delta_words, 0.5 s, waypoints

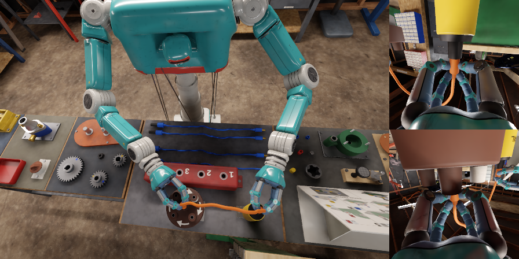R -88 587 55, 62 17 -77, 59 -74 31, 16, tips 0 -16 122, 17 0 123, 0 13 121, -9 0 122. L 145 603 42, -41 16 -90, 67 72 -18, 16, tips 0 17 121, 16 0 122, 0 -12 122, -12 0 123. Base. Camera 1628, -7 89 46, 100 8 0

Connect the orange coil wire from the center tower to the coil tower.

R near 1 tipaway 0 close 15t500519488i468500477m500476483r527500479 L left 1 down 8 near 2 tipnear 1 cw 1 tipleft 1 close 15t500481489i472500481m500529478r530500478 B500500500
